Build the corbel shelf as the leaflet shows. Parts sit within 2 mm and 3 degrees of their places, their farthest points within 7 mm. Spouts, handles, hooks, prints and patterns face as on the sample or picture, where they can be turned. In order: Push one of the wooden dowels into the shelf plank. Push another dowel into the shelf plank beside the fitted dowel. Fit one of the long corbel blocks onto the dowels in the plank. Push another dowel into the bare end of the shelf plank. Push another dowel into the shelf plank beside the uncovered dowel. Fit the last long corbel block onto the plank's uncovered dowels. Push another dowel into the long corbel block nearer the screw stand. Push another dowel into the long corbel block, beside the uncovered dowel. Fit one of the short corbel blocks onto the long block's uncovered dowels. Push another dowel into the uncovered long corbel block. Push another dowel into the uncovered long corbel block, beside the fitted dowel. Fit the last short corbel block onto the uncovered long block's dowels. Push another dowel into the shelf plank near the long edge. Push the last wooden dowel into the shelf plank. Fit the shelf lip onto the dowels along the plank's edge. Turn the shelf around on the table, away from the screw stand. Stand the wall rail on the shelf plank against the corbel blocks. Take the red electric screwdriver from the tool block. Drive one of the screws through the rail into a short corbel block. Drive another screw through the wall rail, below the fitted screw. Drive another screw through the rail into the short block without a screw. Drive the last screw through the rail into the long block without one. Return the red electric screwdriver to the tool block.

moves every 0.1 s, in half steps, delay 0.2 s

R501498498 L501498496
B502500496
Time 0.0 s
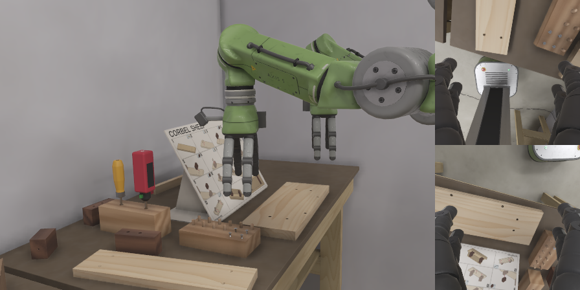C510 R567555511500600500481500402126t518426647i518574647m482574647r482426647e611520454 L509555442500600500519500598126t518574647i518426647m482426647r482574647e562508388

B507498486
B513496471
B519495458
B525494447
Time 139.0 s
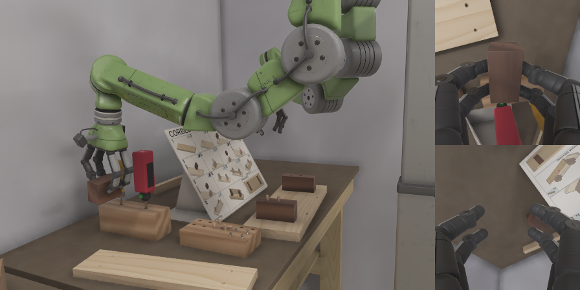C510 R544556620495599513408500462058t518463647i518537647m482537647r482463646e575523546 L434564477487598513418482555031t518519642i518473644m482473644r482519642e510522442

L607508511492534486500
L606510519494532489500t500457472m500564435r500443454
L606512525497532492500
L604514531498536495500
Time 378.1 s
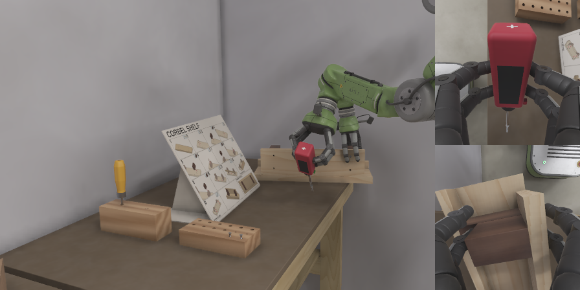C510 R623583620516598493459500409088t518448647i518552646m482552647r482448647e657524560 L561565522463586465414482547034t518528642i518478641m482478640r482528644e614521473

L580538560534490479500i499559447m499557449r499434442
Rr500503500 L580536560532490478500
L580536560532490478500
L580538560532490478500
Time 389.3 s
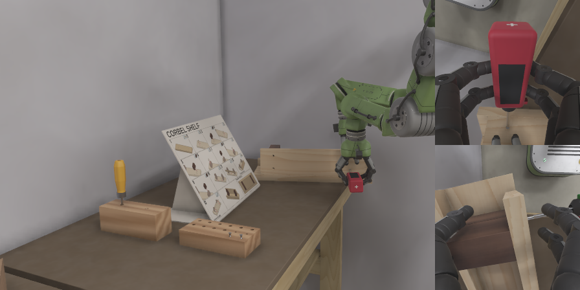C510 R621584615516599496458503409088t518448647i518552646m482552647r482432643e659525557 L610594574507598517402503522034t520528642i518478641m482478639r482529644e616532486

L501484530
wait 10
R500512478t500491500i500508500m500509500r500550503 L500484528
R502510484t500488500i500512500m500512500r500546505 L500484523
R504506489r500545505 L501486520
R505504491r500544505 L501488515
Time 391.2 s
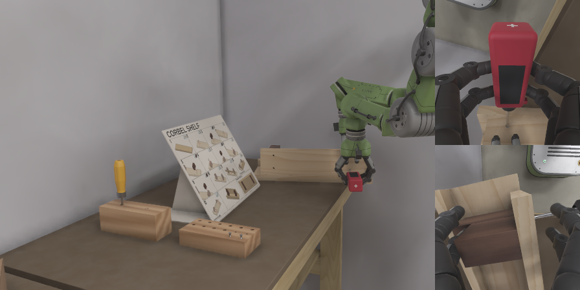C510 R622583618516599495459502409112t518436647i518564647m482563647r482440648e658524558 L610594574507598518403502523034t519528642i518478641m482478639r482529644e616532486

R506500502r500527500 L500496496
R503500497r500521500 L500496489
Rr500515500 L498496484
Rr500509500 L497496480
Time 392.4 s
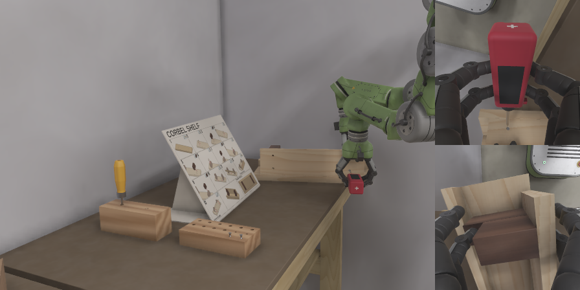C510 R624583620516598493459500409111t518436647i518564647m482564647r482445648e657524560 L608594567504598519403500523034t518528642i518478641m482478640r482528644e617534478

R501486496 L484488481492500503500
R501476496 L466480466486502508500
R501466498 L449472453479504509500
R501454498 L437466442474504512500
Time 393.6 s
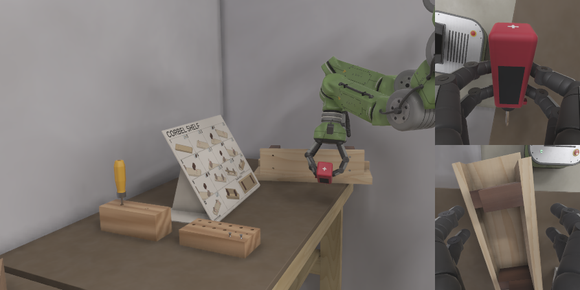C510 R610565623510599496458500409112t518436647i518564647m482564647r482436647e652517566 L574577536484595474405493531034t518528642i518478641m482478640r482528644e612527480

R398504521507502515500 L425462428467504513500
R398504521509502516500 L424462430467502513500
R397504523509502516500 L425462428465502512500
R397506523509500516500 L425462428465504512500
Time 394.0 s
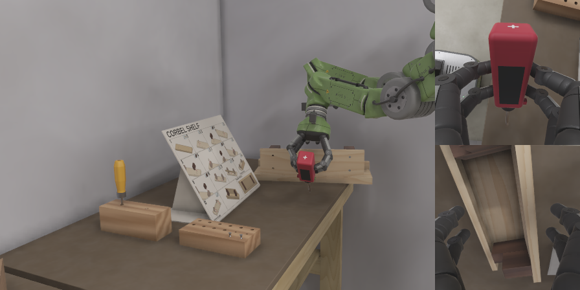C510 R590566628502600500457500410112t518436647i518564647m482564647r482436647e641518573 L560570523476587456407492535034t518528642i518478641m482478640r482528644e609521481

R400506522507500515500e473498513 L425462428467504513500e481470506
R411504520507502515500 L425462428467504513500
R425502516506502513500 L425462428466504511500
R446500512505502510500 L425462428466502511500
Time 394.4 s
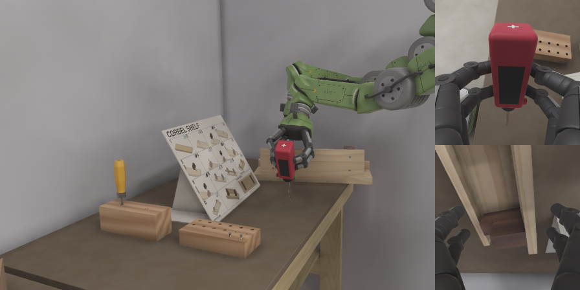C510 R565568634490599505457501410112t518436647i518564647m482564647r482436647e630517579 L541561506467569436408493539034t518528642i518478641m482478640r482528644e605515482

R467500507503500508500 L425464428465502512500
R487500501 L425462428465504512500
L426462429468504511500t501447466i499559449m499558452r499434441
L428468430468502511500
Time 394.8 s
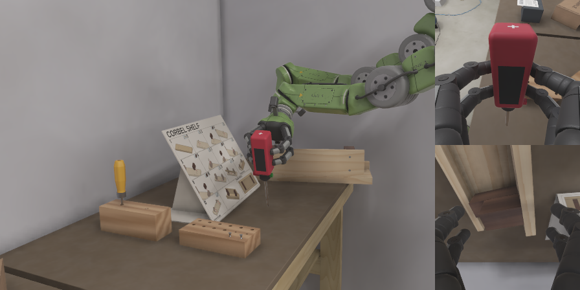C510 R554569637485599508456500410112t518436647i518564647m482564647r482436647e624514583 L524553490462549421409496542034t517528642i518478641m482478640r482528644e600514483

R503498499 L432476436469502509500
L445492447476502508500
L457510460482502508500
L477526476488502504500
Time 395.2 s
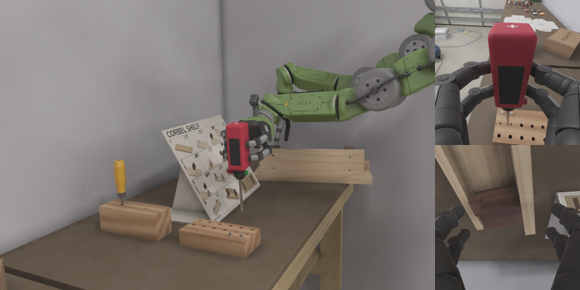C510 R554569637485598508456500410112t518436647i518564647m482564647r482436647e624514583 L509547476459527413410500543034t519528642i518478641m482478639r482528644e594515482

L491532490
L500524496499502502500
L501512498
L503504499
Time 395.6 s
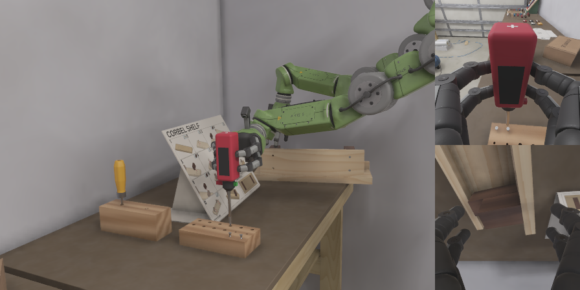C510 R554569637485598508456500410112t518436647i518564647m482564647r482436647e624514583 L504553472458520412410501543034t519528642i518478641m482478639r482528644e590517483

hold
hold
R501502498 L503504499i499559449m499558452r499434441
R501508498 L503508499i499559449m499558452r499434441
R501514496 L503510499i499559449m499558452r499434441
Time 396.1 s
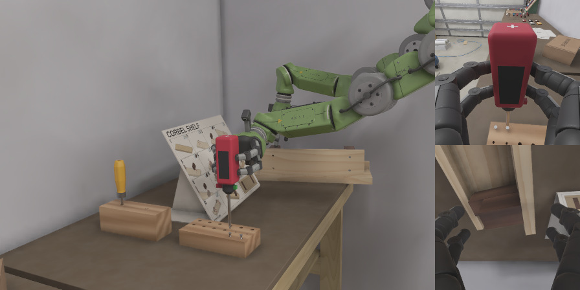C510 R554569637485598508456500410112t518436647i518564647m482564647r482436647e624514583 L504554472457520412410501544034t519528642i518478641m482478639r482528644e590518483

R503520497 L501508498i499559449m499558452r499434441
R503528497 L501508498i499559449m499558452r499434441
R503534499 L503508499i499559449m499557452r499434441
R501536498 L505512498i499559449m499558452r499434441
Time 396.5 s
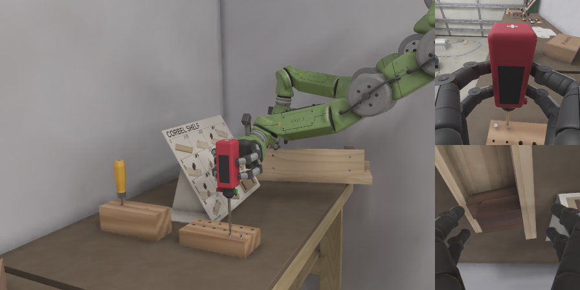C510 R554572636485598508456500410112t518436647i518564647m482564647r482436647e624514582 L504557472457520412410501544034t519528642i518478641m482478639r482528644e589518483

R501534498 L503514497i499559449m499558452r499434441
R499530497 Li499559449m499558452r499434441
R499526497 L502514494i499559449m499558451r499434441
R499516497 Li499559449m499557452r499434441
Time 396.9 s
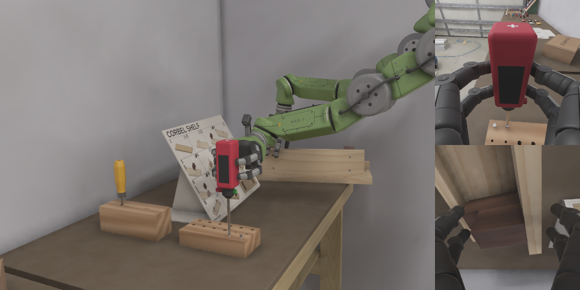C510 R554580636485598508456500410112t518436647i518564647m482564647r482436647e623515582 L504557472457519412410500544034t519528642i518478641m482478639r482528644e589518484

R501508498t500504500i500497500m500497500r500502500 L504508495i499559449m499558451r499434441
Rt500509500i500491500m500492500r500508500 L504504495i499559449m499558451r499434441
Rt500507500i500498500m500498500r500501500 L504498495i499559449m499558451r499434441
Rt500517501i500475502m500475502r500525502 L504488495i499559448m499557451r499434441
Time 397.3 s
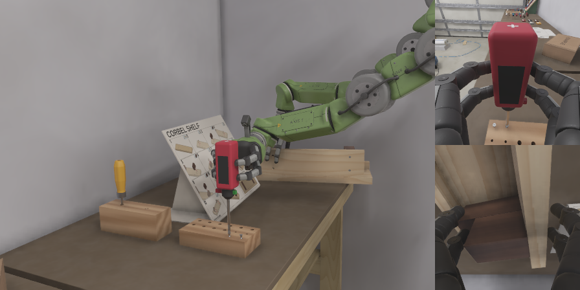C510 R554584637485598508456500410111t518437647i518564647m482563647r482437647e623516583 L503557472457520412410500544034t519528642i518478641m482478639r482528644e588518484

Rt500497500i500498500m500498500r500502500 L501476496i499559448m499557451r499434441
Rt500498499i500497499m500497499r500503499 L503466499i499559448m499557451r499434441
Rt500495499i500504499m500505499r500495499 L503462499i499559448m498557451r499434441
Rt500502499i500501499r500497499 L505470498i498559448m498557451r499434441
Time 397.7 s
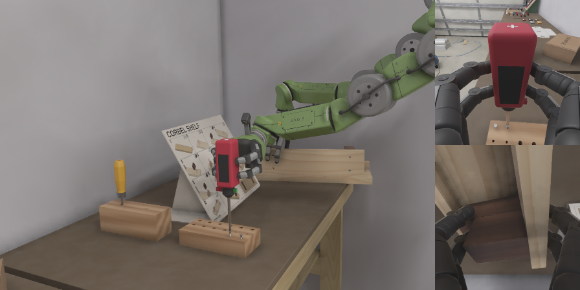C510 R554584637485599508456500410082t518450648i518548648m482552648r482448648e623516583 L503555472457520412410501544034t519528642i518478641m482478639r482528644e590518483

Rt500505500i500493500m500492500r500507500 L503476499i498559448m498557451r499434441
R501500498t500530498i500458493m500455494r500544494 L504472501i498559448m498557451r499434441
Rt500502500i500501500m500500499r500501500 L503462508503500499500i498559448m498557451r499434441
Rm500501500r500499500 L509462523510502497500i498559448m498557451r499434441
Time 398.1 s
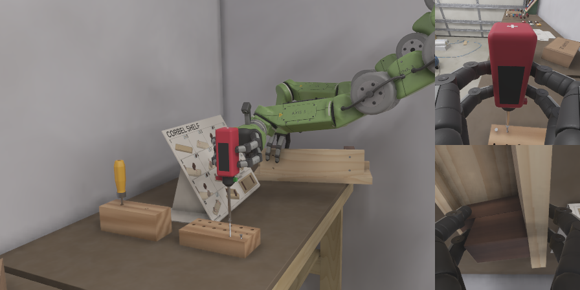C510 R554584637485598508456500410089t518446646i518551647m482555647r482445647e624516582 L504549472457520412410501544034t519528642i518478641m482478639r482528644e591517482

Rt500485500i500513500m500505499 L515472540518502498500t500447467i498559449m498557451r499434441
L522490560527502497500i498559449m498557451r499434441
Ri500502500m500501500r500503500 L527506576534502494500i498559449m498557451r499434441
L529520586537504493500i498559449m498557451r499434441
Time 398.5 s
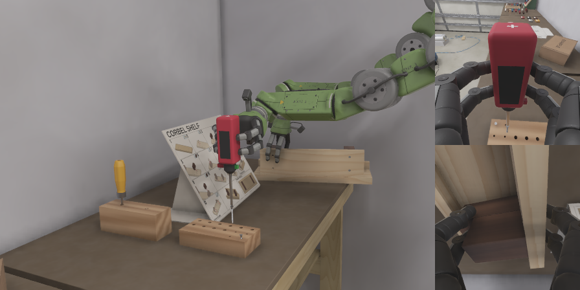C510 R554584636485598508456501410084t518450647i518550647m482552647r482446647e623516583 L505543477456527414411499545034t519528642i518478641m482478639r482528644e592514483

Rm500499500 L530524589539504493500i498559449m498557451r498434442
Rm500499500 L530528589541504492500i498559449m498557451r498434442
Rr500503500 L530528589543504493500i498559449m498557451r498434442
L530528589543504493500i498559449m498557451r498434442
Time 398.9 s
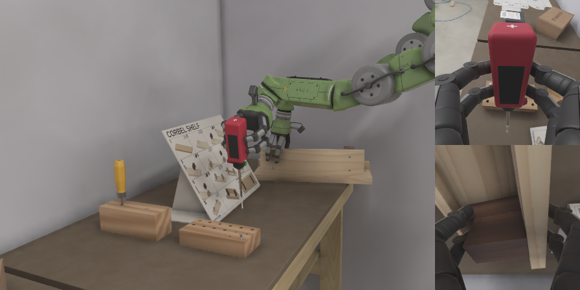C510 R554584637485598508456500410089t518448647i518553647m482553647r482447647e623516583 L511547495456551426412491546034t519528642i518478641m482478639r482528644e593512487

L530528589541504492500i498559449m498557451r498434442
L530528589541502492500i498559449m498557451r498434442
L530528589543502493500i498559449m498557451r498434442
L530530589543504493500i498559449m498557451r498434442
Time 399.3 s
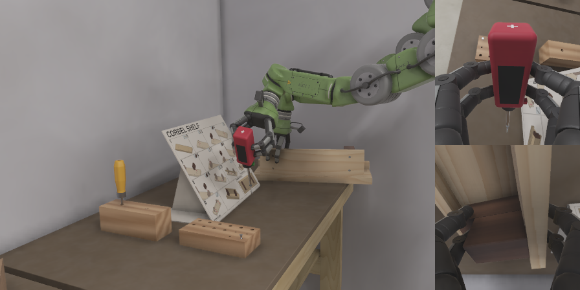C510 R554584637485598508456501410088t518448647i518553647m482553646r482447646e623516583 L516553513457571443412483545034t519528642i518478641m482478639r482528644e594513490

L530530589544504491500i498559449m498557451r498434442
Rr500503500 L531528587542504490500i498559449m498557451r498434442
L529528586541504492500i498559449m498557451r498434442
Rm500498500 L529530586543502493500i498559449m498557451r498434442
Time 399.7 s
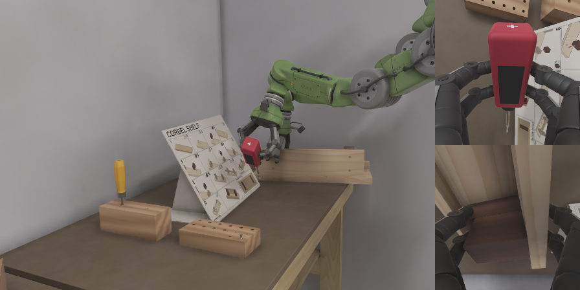C510 R554584637485598508456500410088t518448647i518553647m482553646r482448646e623516583 L524562536462588472412474539034t519528642i518478641m482478639r482528644e595515493

L529530586544502491500i498559449m498557451r498434442
L530532584542502490500i498559449m498557451r498434442
Rm500498501 L527534581541502492500i498559449m498557451r498434442
L523538569534502494500i498559448m498557450r498434441
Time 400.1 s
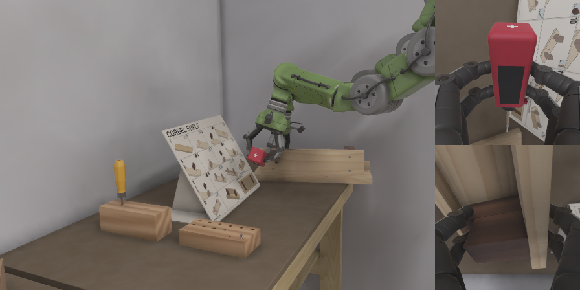C510 R554584637485598508456500410088t518448647i518553647m482553646r482448646e623516583 L529568554466594497411469533034t519528642i518478641m482478639r482528644e596519494

L520538555527502495500i498559448m498557450r498434441
L515534540518502498500i498559448m498557450r498434441
Rm500497500 L510526525511500500500i498559448m498557450r498434441
L506514513i498559448m498557450r498434442
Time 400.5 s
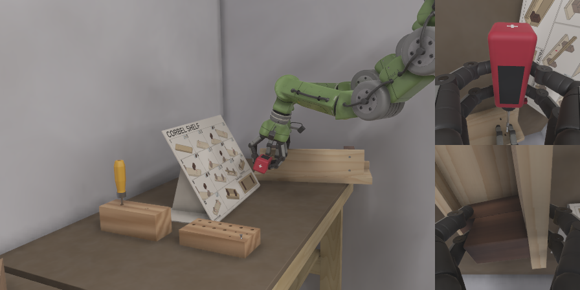C510 R554584637485598508456500410088t518448647i518553647m482553647r482448646e623516582 L535577573472593524409467526034t519528642i518478641m482478639r482528644e597522494

L502504505i498559448m498557450r498434442
Rm500497500r500502501 Li498559448m498557450r498434442
Li498559448m498557450r498434442
Li498559448m498557450r498434442
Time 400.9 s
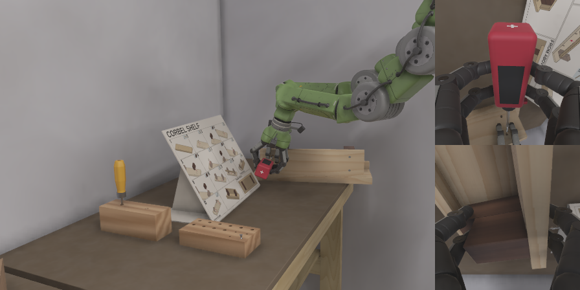C510 R554584637485598508456500410088t518448647i518553647m482553647r482448646e623516582 L536581577472592528409466525034t519528642i518478641m482478639r482528644e597523495

Rm500497500 Li498559448m498557450r498434442
Li498559448m498557450r498434442
L503496499i498559448m498557450r498434442
Rr500503500 L504496501i498559448m498557450r498434442
L505496504i498559448m498557450r498434442
L506496507i498559448m498557450r498434442
L504496506i498559448m498557450r498434442
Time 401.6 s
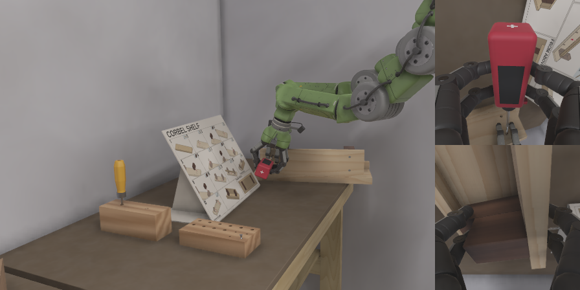C510 R554584637485598508456500410088t518448647i518553647m482552647r482448647e623516582 L537581578472592528409466524034t519528642i518478641m482478639r482528644e597523496

L504496506i498559448m498557450r498434442
L503496508i498559448m498557450r498434442
L505496510i498559448m498557450r498434442
L506498513i498559448m498557450r498434442
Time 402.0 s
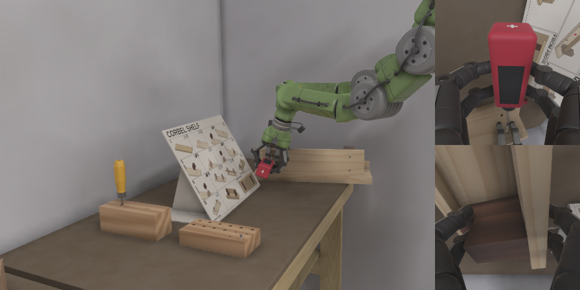C510 R554584637485598508456500410088t518448647i518553647m482552647r482448647e623516583 L537582580473592528409466525034t519528642i518478641m482478639r482528644e597522497

Rr500503499 L506498513i498559448m498557450r498434442
L506496513i498559448m498557450r498434442
L505496510i498559448m498557450r498434442
L504498506i498559448m498557449r498433442
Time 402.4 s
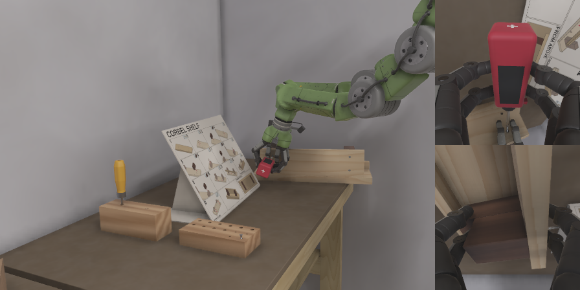C510 R554584637485598508456500410088t518448647i518553647m482552647r482448647e623516582 L538582583472592528409466525034t519528642i518478641m482478639r482528644e596521499

R501496492 L504494506i498559448m498557449r498433442
R497498486r500503501 L504494506i498559448m498557449r498433442
R493500480 L503494508i498559448m498557450r498433442
R492502476m500501500 L505492510i498559449m498557450r498433442
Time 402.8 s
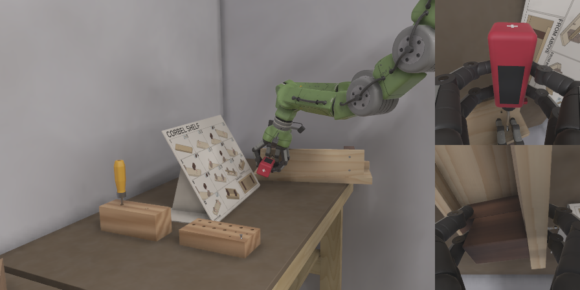C510 R554584636485598508456500410088t518448647i518553647m482552647r482447646e624516582 L539582585472592527409466524034t519528642i518478641m482478639r482528644e596520501

R494502472m500502500r500512502 L506492511i498559449m498557450r498433442
R494502472r500518502 L508490514503502499500i498559448m498557450r498433442
R494502472r500524503 L507490515i498559448m498557450r498433442
R494502472r500529504 L506488517t499447465i500559449m500557455r500434440
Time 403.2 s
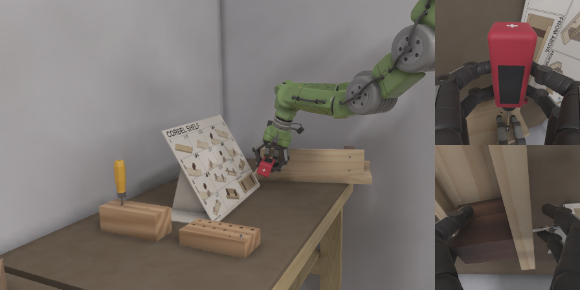C510 R553585634485598509456501410088t518448647i518553647m482550647r482435644e623517581 L539582586472592527409466524034t519528642i518478641m482478639r482529644e595520502

Rr500534505
R495502474r500538505 L508488518
Rr500542505
Rr500546504
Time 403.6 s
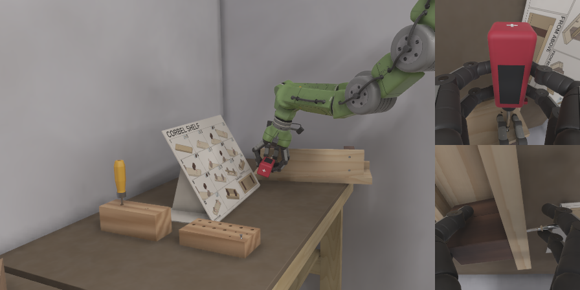C510 R552585633484598508456500410088t518448647i518553647m482552647r482429642e623517581 L539582586473593527409467524034t519528642i518478641m482478639r482529644e595519502

Rr500549503
Rr500552502
Rr500555501
R495504473r500555500
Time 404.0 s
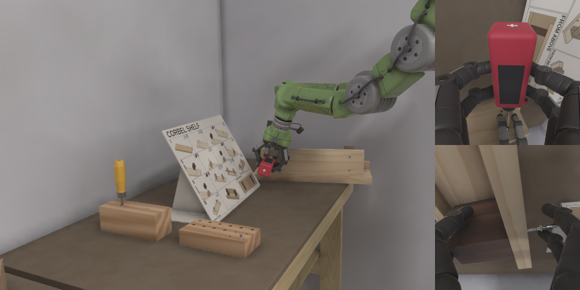C510 R552584633484598508455499411088t518448646i518553647m482552647r482430642e623517581 L539582587473593527409467524034t518528642i518478641m482478639r482528644e595519503

Rr500555499
Rr500554498
Rr500554497
L506488519
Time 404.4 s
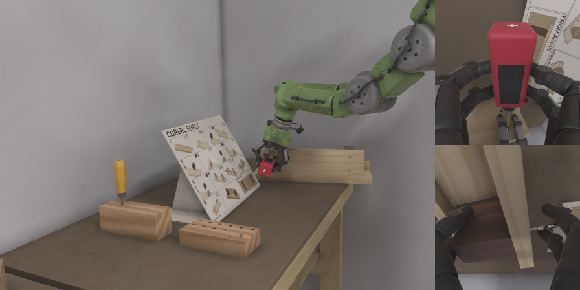C510 R552584633484598508455500411089t518448647i518553647m482552647r482434644e623517581 L539582586473593527409467524034t518528642i518478641m482478639r482528644e595519503

L507488520
R496506471
R495504468
hold
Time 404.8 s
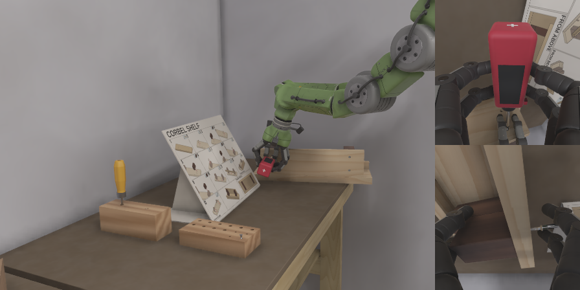C510 R552584633484598509455501411089t518448647i518553647m482552647r482435644e623517581 L539582587474593527409467524034t518528642i518478641m482478639r482528644e595519503

R495506468
hold
R495506468
R495506468
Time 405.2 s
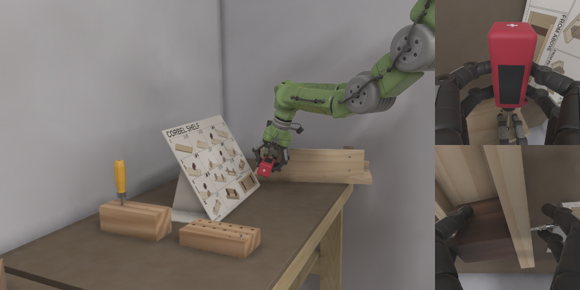C510 R552584633484598509455501411089t518448647i518553647m482552647r482435644e623517580 L539582587474593527409467524034t518528642i518478641m482478639r482528644e595519503

R495506468
R496506466
L507488520
hold
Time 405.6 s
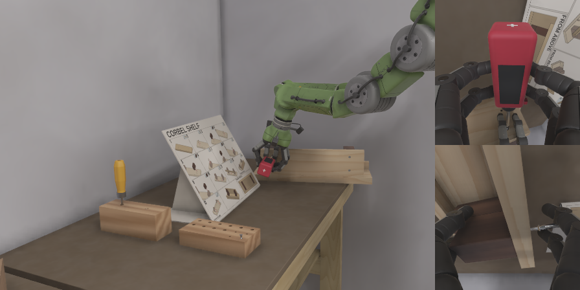C510 R552584633484598509455501411089t518448647i518553647m482552647r482435644e623517580 L539582587474593527408467524034t518528642i518478641m482478639r482528644e595519503

hold
L507486522
hold
L509486523
